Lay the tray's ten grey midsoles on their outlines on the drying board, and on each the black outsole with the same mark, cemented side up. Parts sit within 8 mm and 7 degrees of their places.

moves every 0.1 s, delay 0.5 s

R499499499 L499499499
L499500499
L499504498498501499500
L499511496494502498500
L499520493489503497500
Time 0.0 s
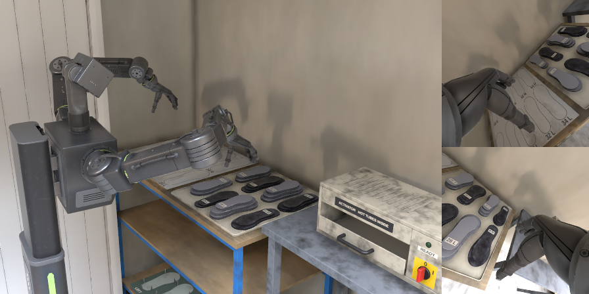C521 R516675673500600500588500548081t513490603i518589604m503590605r489590602l476588586e486629586 L443657770500600500412500452081t513510603i518411604m503410605r489410602l476412586e346618761

L498528490484504496500e494533516
L497536487479505494500e491546519
L496541484474505491500e487558519
L494545481470504489500e482566515
L492546478466503487500e479576510
L490546475464501484500
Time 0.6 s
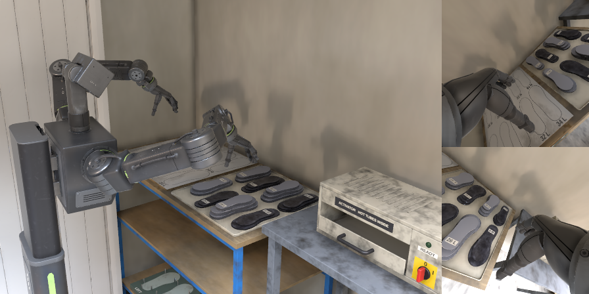C521 R516675673500600500588500548081t513490603i518589604m503590605r489590602l476588586e486629586 L443660769502600495412499453081t513510603i518411604m503410605r489410602l476412586e346620762

L487544475462498482500e469589491
L483540475461494480500e466591478
L480536478460490479500e463590464
L476533482461486478500e461586450
L473530487462482478500e461579437
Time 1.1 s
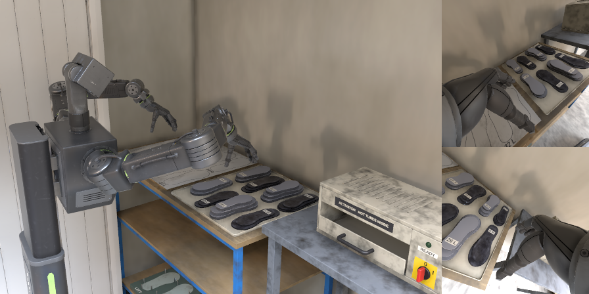C521 R516675674500600500588500548081t513490603i518589604m503590605r489590602l476588586e486629586 L441678760513589456408494461081t513510603i518411604m503410605r489410602l476412586e340643769

L469527492464478479500e462570426
L466525496467474481500e464560416
L462524500469471483500e468548410
L460524503472470486500e473536407
L458523505475470488500e479524408
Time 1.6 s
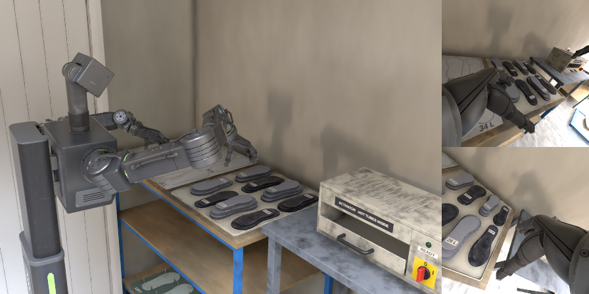C521 R516675674500600500588500548081t513490603i518589604m503590605r489590602l476588586e486629586 L435693751540546421412497453081t513510603i518411604m503410605r489410602l476412586e326680760

L457521505479470491500e485515412
L458520505482471493500e490507418
L460518504485474495500e494501427
L464515502487478496500e498497438
L469513501490482497500e500496450
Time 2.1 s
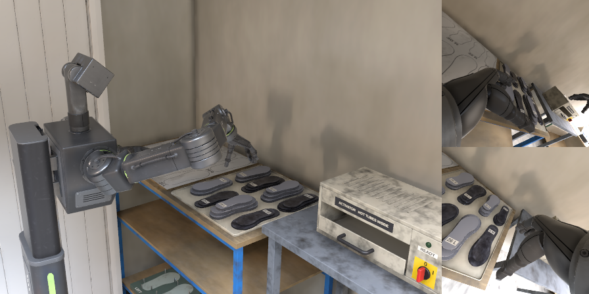C521 R516675673500600500587500548081t513490603i518589604m503590605r489590602l476588586e486629586 L422701751574498433433490426081t513510603i518411604m503410605r489410602l476412586e312703727

L476510501493486498500e501496463
L484506500495490499500e501496476
L491503500e501498487
hold
hold
